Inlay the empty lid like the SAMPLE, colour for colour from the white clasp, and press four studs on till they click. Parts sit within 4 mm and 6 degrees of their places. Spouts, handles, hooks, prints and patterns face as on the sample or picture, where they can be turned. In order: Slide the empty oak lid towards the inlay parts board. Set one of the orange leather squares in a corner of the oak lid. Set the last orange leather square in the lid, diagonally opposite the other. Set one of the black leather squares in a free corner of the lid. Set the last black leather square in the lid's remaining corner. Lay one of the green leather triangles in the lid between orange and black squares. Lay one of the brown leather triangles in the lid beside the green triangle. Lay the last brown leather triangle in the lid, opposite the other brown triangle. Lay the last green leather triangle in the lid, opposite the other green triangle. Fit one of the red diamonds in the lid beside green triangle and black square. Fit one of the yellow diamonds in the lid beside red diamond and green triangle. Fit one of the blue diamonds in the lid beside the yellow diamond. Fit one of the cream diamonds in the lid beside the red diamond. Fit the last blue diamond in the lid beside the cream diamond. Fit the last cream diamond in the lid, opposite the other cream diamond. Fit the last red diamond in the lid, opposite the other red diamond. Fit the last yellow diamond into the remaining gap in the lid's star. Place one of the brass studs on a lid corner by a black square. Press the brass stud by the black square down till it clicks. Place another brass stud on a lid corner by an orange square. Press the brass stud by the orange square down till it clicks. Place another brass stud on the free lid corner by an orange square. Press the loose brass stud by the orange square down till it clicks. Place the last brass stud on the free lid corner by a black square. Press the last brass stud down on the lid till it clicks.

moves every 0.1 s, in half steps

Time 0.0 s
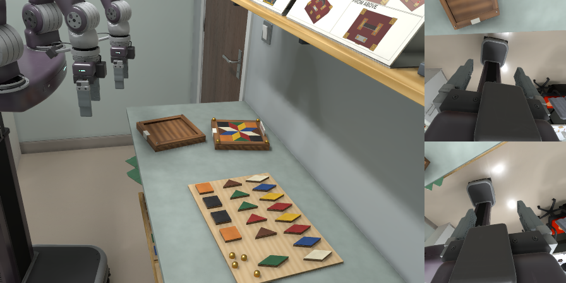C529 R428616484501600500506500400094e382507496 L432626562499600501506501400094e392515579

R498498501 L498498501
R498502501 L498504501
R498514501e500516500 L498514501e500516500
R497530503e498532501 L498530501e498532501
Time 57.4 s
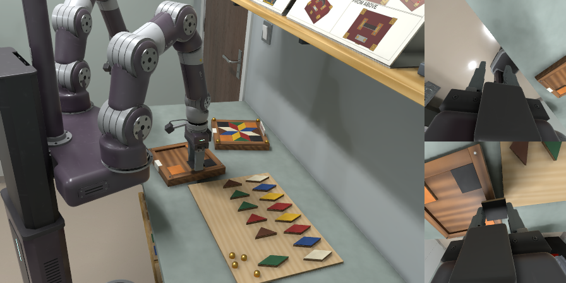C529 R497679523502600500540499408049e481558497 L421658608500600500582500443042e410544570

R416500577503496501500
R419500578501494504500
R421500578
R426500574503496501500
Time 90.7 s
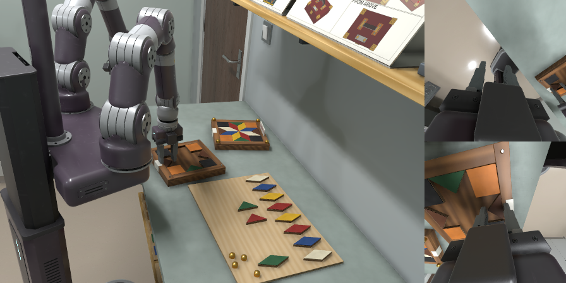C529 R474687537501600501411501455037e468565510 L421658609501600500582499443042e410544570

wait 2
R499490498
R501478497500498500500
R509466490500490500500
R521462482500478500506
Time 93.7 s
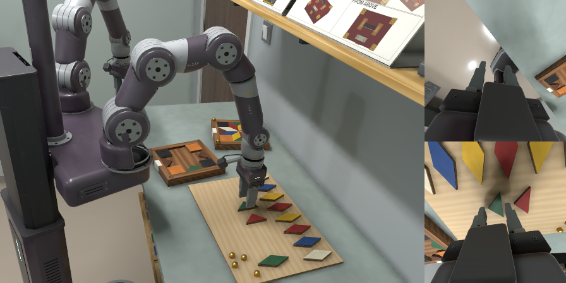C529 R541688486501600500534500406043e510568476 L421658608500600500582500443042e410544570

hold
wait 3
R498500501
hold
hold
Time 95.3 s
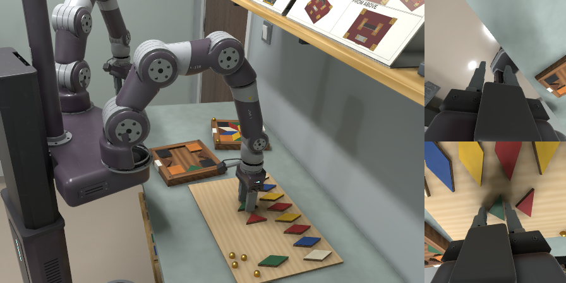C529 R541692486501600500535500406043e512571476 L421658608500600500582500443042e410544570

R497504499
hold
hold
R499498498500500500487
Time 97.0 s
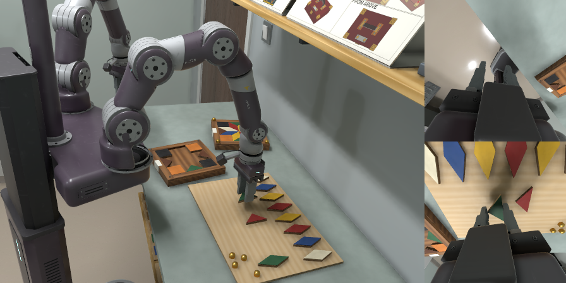C529 R539684488501600500548500412034e507564476 L421658608500600500582500443042e410544570

R476468529500460500500
R474482530501460502500
R470494531501460502500
R471498533502460499500
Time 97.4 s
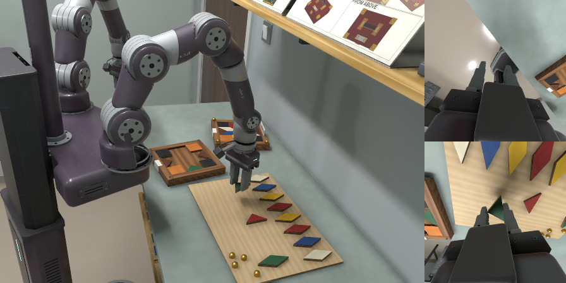C529 R534679494501600500571500429034e503561480 L421658608500600500582500443042e410544570

R471498533502460499500
R471498533503460501500
R473498532501460502500
R472498530500460500500
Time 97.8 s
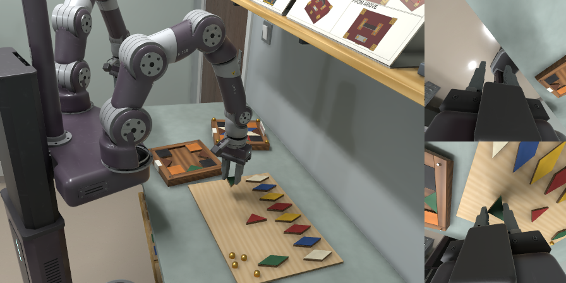C529 R528679502500600501588500453034e500560484 L421658608500600500582500443042e410544570

R472498530502460499500
R471500533502460499500
R471500533500460500500
R471498533500460500500
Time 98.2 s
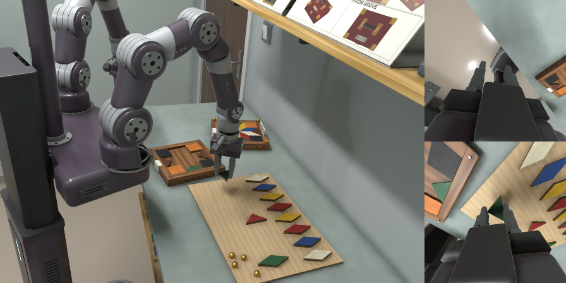C529 R522679509501600501598499481034e496560488 L421658608500600500582500443042e410544570

R473498532503460501500
R472498530503460501500
R472498530500460500500
R473498532500460500500
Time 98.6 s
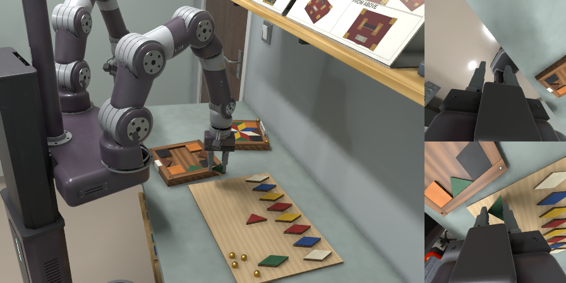C529 R517679516501600501600499510034e493560493 L421658608500600500582500443042e410544570

R473500532502460499500
R470500531502460499500
R470498531500460500500
R472498530501460502500
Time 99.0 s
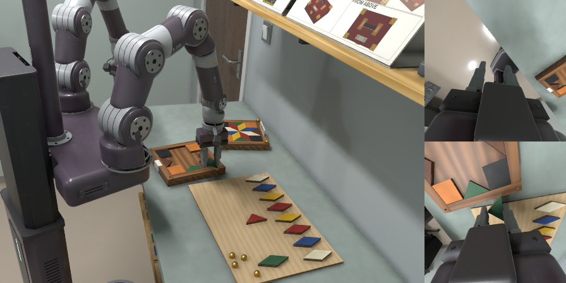C529 R511679523501600501592499538034e489560497 L421658608500600500582500443042e410544570

R472498530501460502500
R472498530502460499500
R473498532502460499500
R471500533500460500500
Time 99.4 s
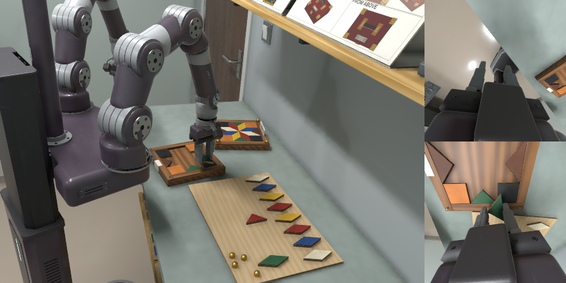C529 R505679530501600501578499563034e485561501 L421658608500600500582500443042e410544570

R470500531500460500500
R472498530500460500500
R472498530501460502500
R473498532503462501500
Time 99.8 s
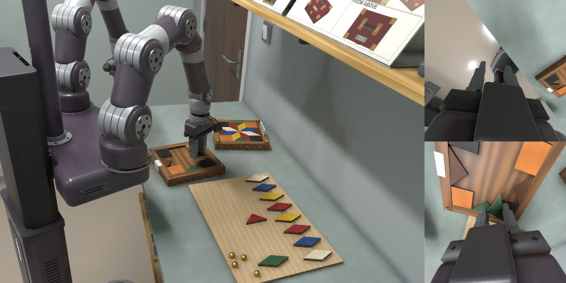C529 R499679537500600500556499583034e482562505 L421658608500600500582500443042e410544570

R473498532502462499500
R472498530500460500500
R472498530500460500500
R473498532503460501500
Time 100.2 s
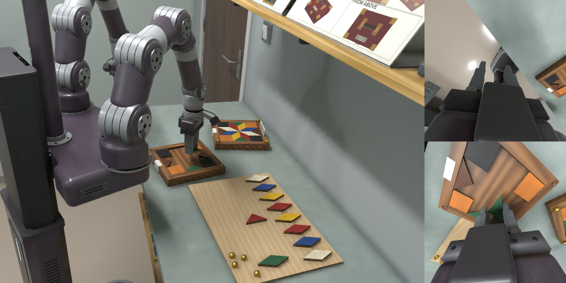C529 R494679545500600501530499595034e478563509 L421658608500600500582500443042e410544570

R472498530503460501500
R472498530500460500500
R472498530500460500500
R472500530500460500500
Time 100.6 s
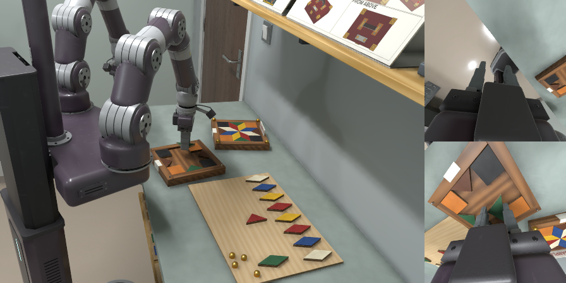C529 R488679552500600500501500600034e475565512 L421658608500600500582500443042e410544570

R475498532502460499500
R475500527500460500500
R479504524501460502500
R482512517501462502500
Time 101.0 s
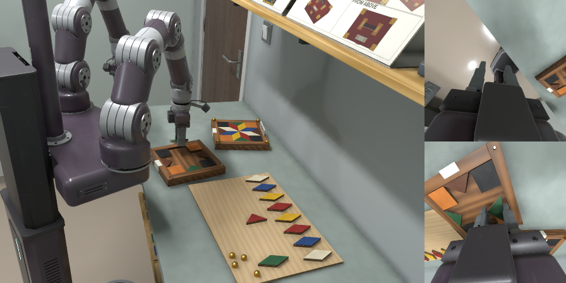C529 R483680558500600500472500596034e472568516 L421658608501600500582500443042e410544570

R489516510502468499500
R493518504502474499500
R498514501502484499500
R499510498
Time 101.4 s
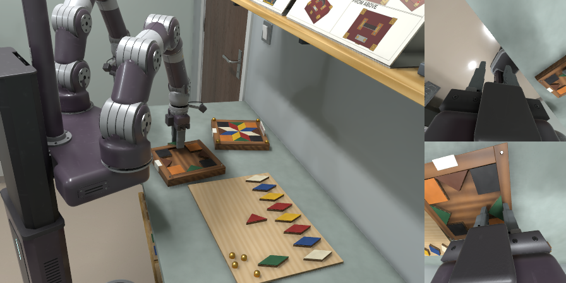C529 R481683560500600501454499589034e471571518 L421658608501600500582500443042e410544570

hold
R499500498
hold
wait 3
R501498496
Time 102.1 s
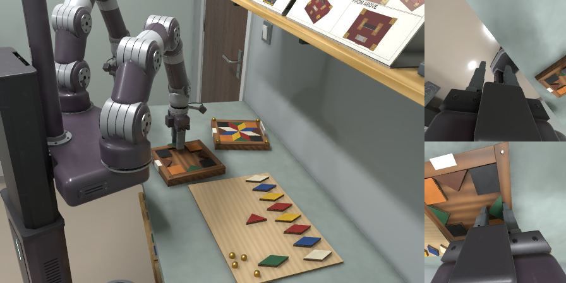C529 R481684560500600501454499589034e471571518 L421658608501600500582500443042e410544570

hold
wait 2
R501500497
R501504496
R501508496
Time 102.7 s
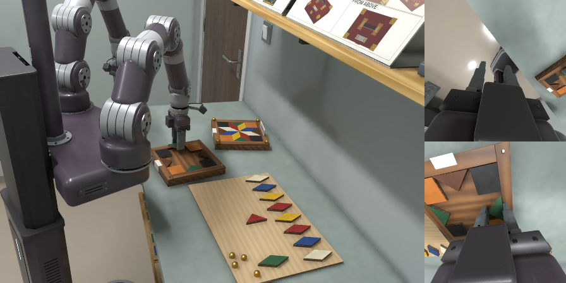C529 R482685560500600501454499589034e471571518 L421658608501600500582499443042e410544570

R499510496
R499508498
R499506498
R499504498
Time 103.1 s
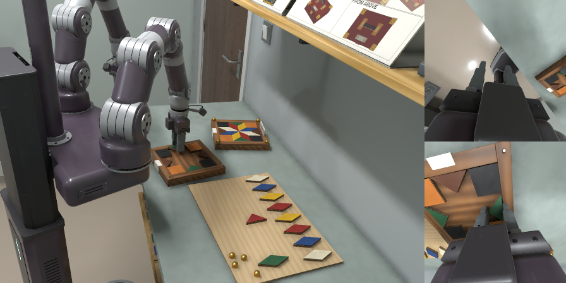C529 R482687560500600501454499589034e471573519 L421658608501600500582500443042e410544570

hold
R498498501
hold
R499498498500500500510
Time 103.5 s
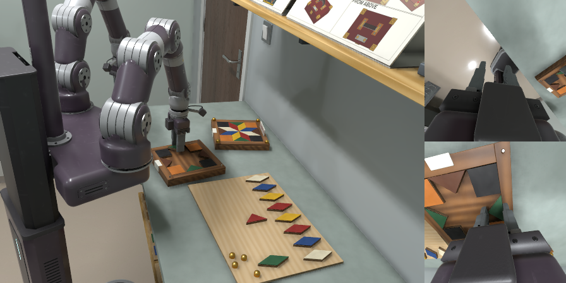C529 R481687560500600501454499589034e471573519 L421658608501600500582500443042e410544570

R501498497500500500503
hold
R499498498
hold
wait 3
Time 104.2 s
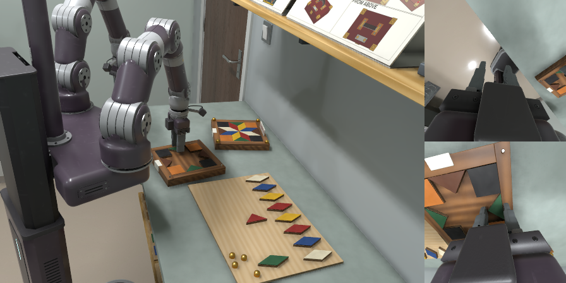C529 R481687560500600501454500589037e471573519 L421658608501600500582499443042e410544570

hold
R501490497
R501478496500502500500
R505466490500512500500
R513462483500522500503
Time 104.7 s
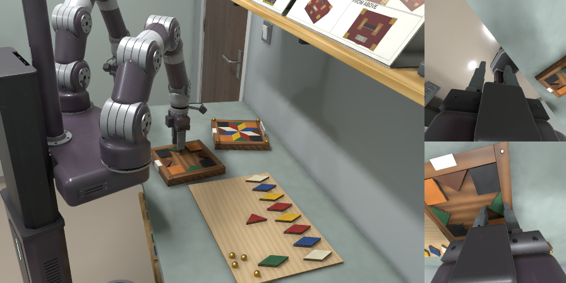C529 R482683560500600501457499590037e471570517 L421658609501600500582499443042e410544570

R525470473500530500500
R534484463500536500500
R542494454500540500500
R546498449500540500500
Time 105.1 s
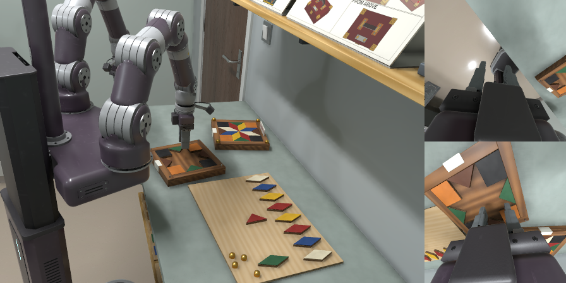C529 R488679553500600501481499598040e475566513 L421658608501600500582499443042e410544570

R548498448499538498500
R548498448497538499500
R547500446497540499500
R548498448500540500500
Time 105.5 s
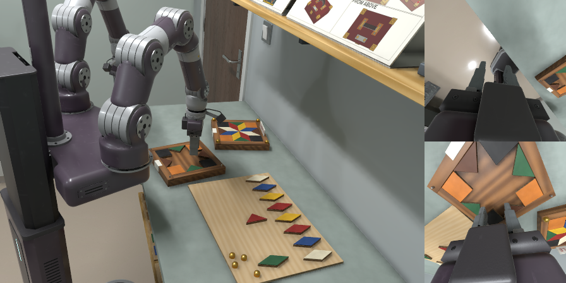C529 R498679542501600500509499600040e481564507 L421658608501600500582499443042e410544570

R548498448500538500500
R550498447499538498500
R550500447499538498500
R547500446499538498500
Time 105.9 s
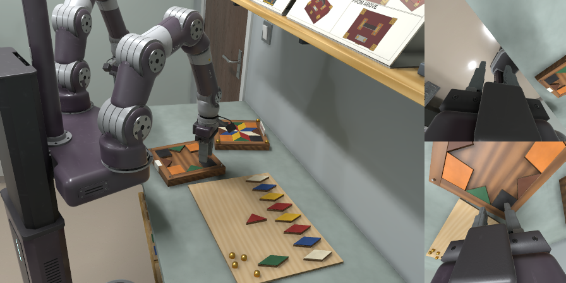C529 R509679532501600501536499593040e487562501 L421658608501600500582499443042e410544570

R548498448499538498500
R548498448500540500500
R548498448500540500500
R548500448497538499500
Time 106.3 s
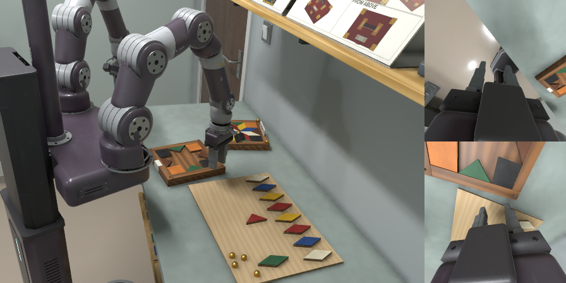C529 R519679521501600501561499579040e493561495 L421658608501600500582499443042e410544570

R548500448497538499500
R548498450500538500500
R548498450500538500500
R548498448499538498500
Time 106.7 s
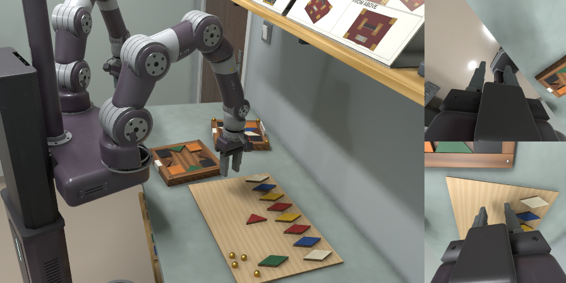C529 R529679510500600501581499559040e499562489 L421658608501600500582499443042e410544570

R548498448499538498500
R548498450499540498500
R548500450499540498500
R548500448498538501500
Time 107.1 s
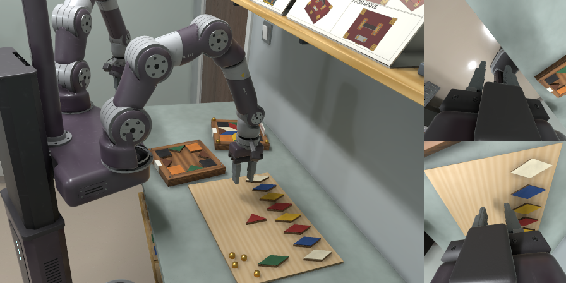C529 R539679500501600501594499534040e505563482 L421658608501600500582499443042e410544570

R548498450498538501500
R548498450499538498500
R548498450499538498500
R548498448500538500500
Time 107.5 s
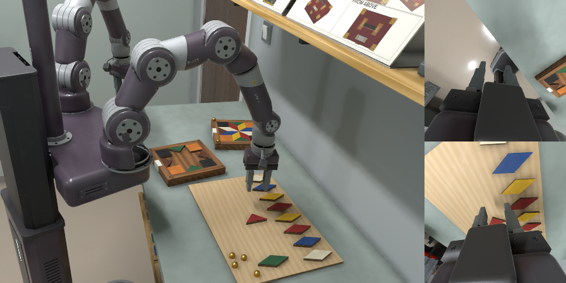C529 R549679489501600500600499507040e510565476 L421658608501600500582500443042e410544570

R548498448500540500500
R548500450499540498500
R548500450499538498500
R547498450499538498500
